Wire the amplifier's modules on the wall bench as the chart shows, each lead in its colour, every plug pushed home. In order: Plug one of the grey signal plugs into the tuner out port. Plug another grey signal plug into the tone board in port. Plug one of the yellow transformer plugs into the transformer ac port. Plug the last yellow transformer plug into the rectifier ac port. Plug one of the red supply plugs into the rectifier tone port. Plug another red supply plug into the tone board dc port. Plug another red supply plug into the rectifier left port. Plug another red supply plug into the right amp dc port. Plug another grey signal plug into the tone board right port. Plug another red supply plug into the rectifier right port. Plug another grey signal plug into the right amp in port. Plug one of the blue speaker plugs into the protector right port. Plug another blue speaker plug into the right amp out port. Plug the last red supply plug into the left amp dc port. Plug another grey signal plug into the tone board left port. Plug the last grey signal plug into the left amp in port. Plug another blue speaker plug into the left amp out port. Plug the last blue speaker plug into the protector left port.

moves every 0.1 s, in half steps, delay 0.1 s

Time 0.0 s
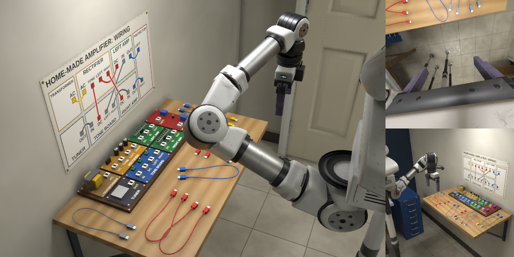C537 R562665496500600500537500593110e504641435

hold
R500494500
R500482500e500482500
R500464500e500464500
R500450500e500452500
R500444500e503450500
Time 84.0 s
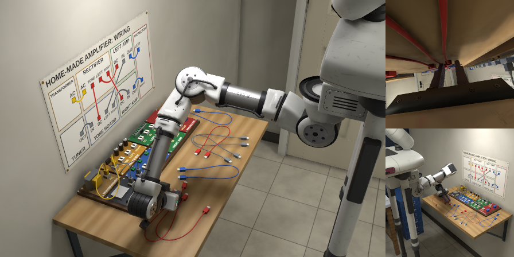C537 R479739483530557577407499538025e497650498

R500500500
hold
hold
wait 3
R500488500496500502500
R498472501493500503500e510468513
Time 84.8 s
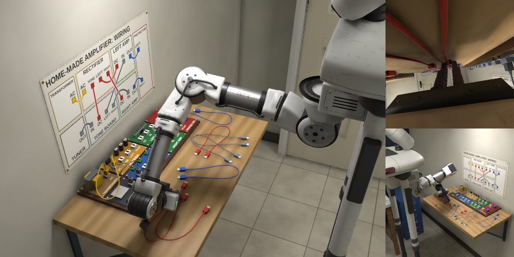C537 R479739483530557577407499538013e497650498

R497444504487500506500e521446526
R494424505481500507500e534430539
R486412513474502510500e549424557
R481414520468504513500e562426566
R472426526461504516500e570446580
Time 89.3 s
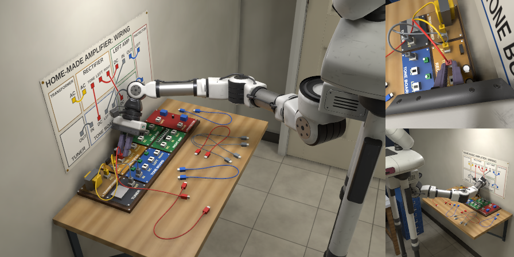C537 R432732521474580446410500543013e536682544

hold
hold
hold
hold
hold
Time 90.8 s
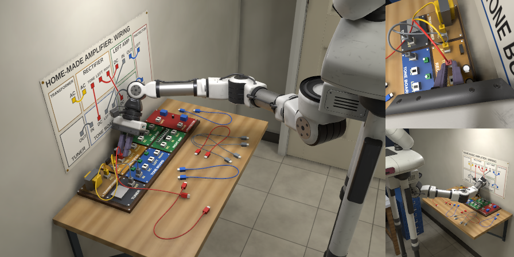C537 R432732521474580446410500543013e536682544

hold
hold
hold
hold
hold
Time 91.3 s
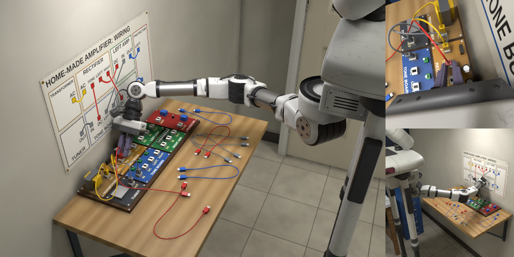C537 R432732521474580446410500543013e536682544

hold
hold
hold
hold
R500512500
R500504500504500498511
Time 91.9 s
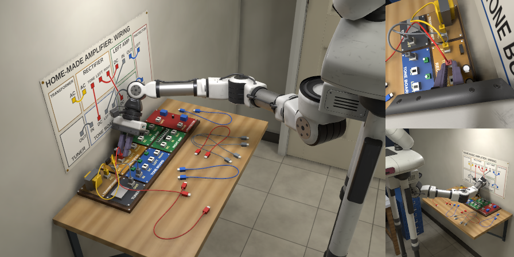C537 R432732521474580446410500543013e536682544

R500502500
hold
hold
hold
R500500500
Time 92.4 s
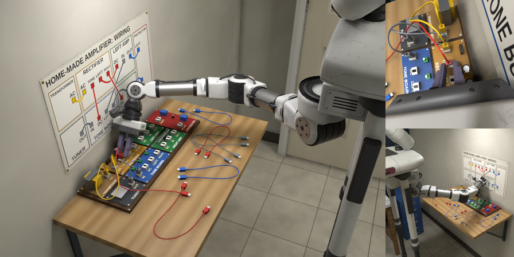C537 R432733521475581447410500543024e537682544

R500496500
R504488505504500498500
R510474511507502497500
R525448515516506492500
R539426513523512487500e528428527
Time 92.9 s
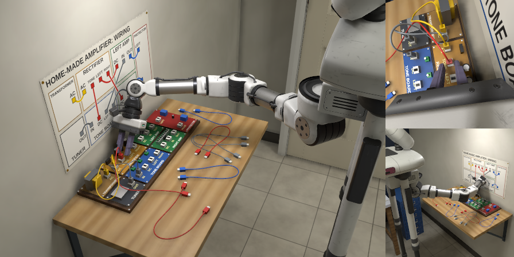C537 R433730522476583449410500544024e537680545

R553414500530520484500e538404529
R561416485533528480500e532392521
R566426467535534475500
R566440456535538470500
R560454450534540469500
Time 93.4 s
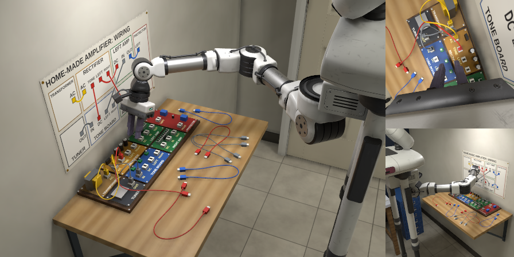C537 R446710521482596477421500561024e545656551

R555466448531542468500e466414465
R547480449528544465500e450428455
R542490452524544462500e440452451
R535502453521542459500e432472448
R532514454518542458500
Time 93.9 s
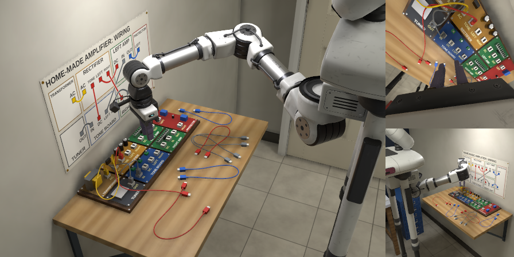C537 R460702508508599506449499586024e536636542

R528522456515542457500
R526530457514542458500
R526540457511542457500
R527548454506542455500e444546460
R532558454501542455500e451540461
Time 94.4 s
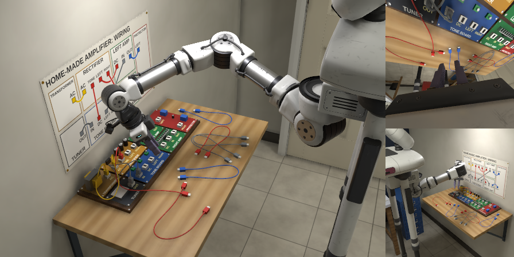C537 R467708496547588508485499599024e519640530

R534566455499542456500e459550469
R536572459498538459500e472568482
R534572464496532464500e481578491
R525556477494522474500e489558494
R515536489495512485500e494538496
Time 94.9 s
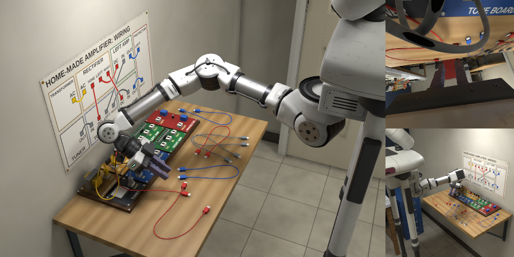C537 R476725485576564486520498598024e510655524

R507516497
R504506498499500498500
hold
hold
R508502498502502504500
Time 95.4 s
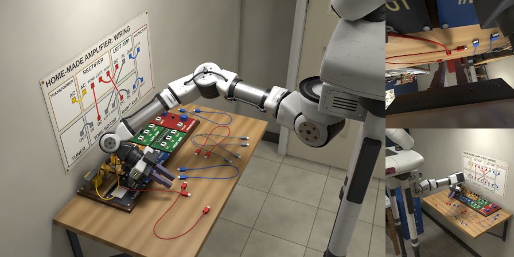C537 R478730484579558481524499597024e509660523

R520508495502502508500
R536518492503504512500
R546528490504504514500
R540534490503502512500
R525534493501502506500
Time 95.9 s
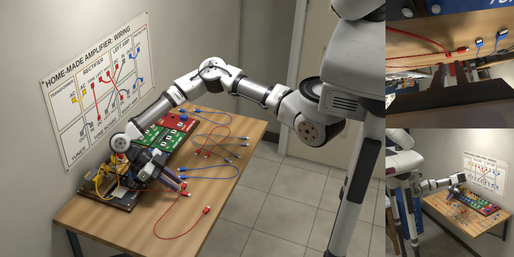C537 R485733482574564480527499596024e514658529

R514528496e504504505
R506520499e500504500
hold
hold
hold
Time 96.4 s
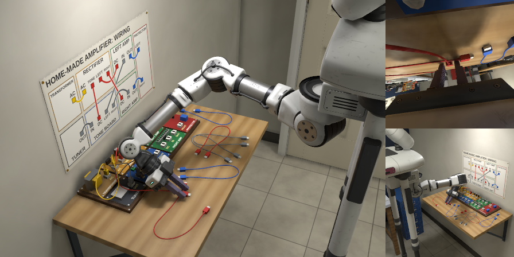C537 R488740481573566480528499596024e516659531

R500500500501500502476
hold
R500500500500500500500
hold
hold
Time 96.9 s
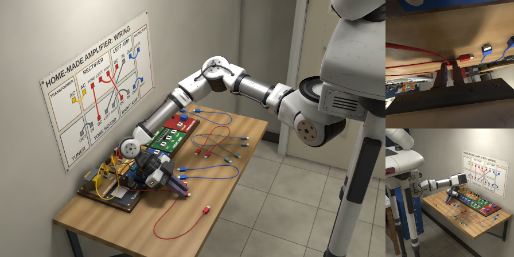C537 R488739481572566480528499596013e516659531

hold
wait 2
R500488500500498504500
R498472501502494510500
R492446506506486522500
R486426513506478532500e524416509
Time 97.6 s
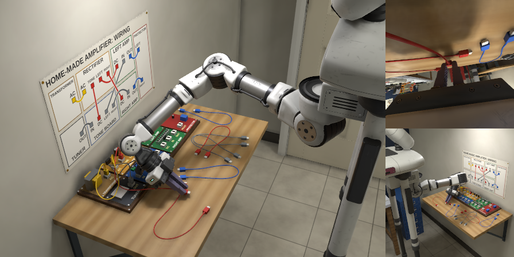C537 R488736481570570483525499597013e517657532

R478414519506468541500e532402507
R472416524503462545500e542408509
R465424530501458546500e547442520
R462434533497456546500e555472534
R461442534494454545500e557486537
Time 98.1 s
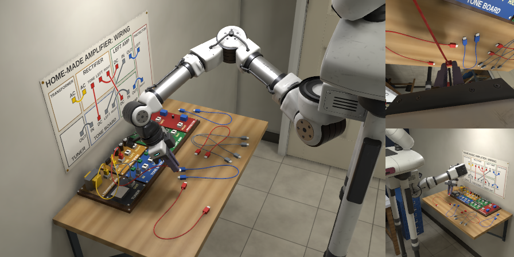C537 R481715487540592503494499600013e526636535

R459450535490454544500e561512545
R457456536486454542500e564524547
R457462536484456541500
R455466536479456541500
R455472536476454538500
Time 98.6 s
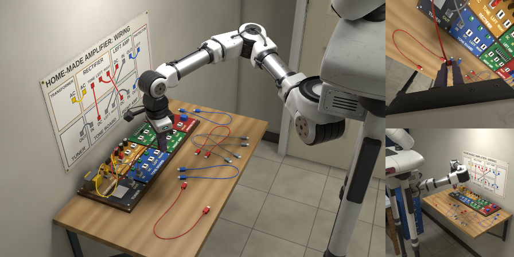C537 R470703496501600501454500589013e542638546

R456482538472454535500
R456492538471454533500e549574530
R454508539469454532500e537590522
R457528536467454529500e524600513
R463564530469460523500e512612503
